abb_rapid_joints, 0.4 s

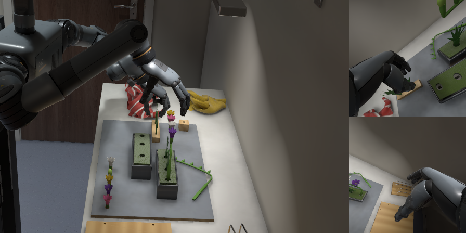R joints 73 81 -37 98 -99 88 -146, 560 -230 441, 0 0 -100, 100 0 0, 96, tips 17 -13 122, 29 106 123, 6 107 125, -18 107 121. L joints 10 71 -32 143 26 -83 78, 457 230 154, -1 -1 -100, -97 -23 1, 32, tips 17 -22 124, 26 -70 124, 6 -71 124, -13 -40 66. Torso joints 725. Base. Camera 752 -1475 1092, -11 87 -48, 98 18 9
T_ROB_R: MoveAbsJ [72.9,80.5,-36.7,98.0,-98.7,88.4,-146.2], vmax, fine, tool0;
T_ROB_R: g_MoveTo 96.0;
T_ROB_R: Set_thumb [16.8,-12.7,121.9];
T_ROB_R: Set_index [29.1,106.0,123.5];
T_ROB_R: Set_middle [5.6,107.0,124.6];
T_ROB_R: Set_ring [-18.0,106.8,121.1];
T_ROB_L: MoveAbsJ [9.9,71.0,-32.5,143.2,26.0,-83.2,77.6], vmax, fine, tool0;
T_ROB_L: g_MoveTo 31.8;
T_ROB_L: Set_thumb [16.7,-22.3,123.6];
T_ROB_L: Set_index [25.7,-70.5,124.4];
T_ROB_L: Set_middle [5.6,-70.8,124.5];
T_ROB_L: Set_ring [-13.1,-40.0,66.4];
Set_torso [724.5];
Set_base [0.0,0.0,0.0];

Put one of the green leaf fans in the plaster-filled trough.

T_ROB_R: MoveAbsJ [72.8,80.5,-36.7,98.1,-98.8,88.3,-146.1], vmax, fine, tool0;
T_ROB_L: MoveAbsJ [1.2,75.6,-23.9,141.4,28.3,-75.9,74.3], vmax, fine, tool0;
T_ROB_L: g_MoveTo 31.5;
T_ROB_L: Set_thumb [16.7,-23.3,123.6];
T_ROB_L: Set_index [25.7,-71.0,124.2];
T_ROB_L: Set_middle [5.6,-70.5,124.7];
T_ROB_L: Set_ring [-13.3,-40.6,65.9];
Set_torso [725.9];
Set_base [-0.2,0.0,0.0];
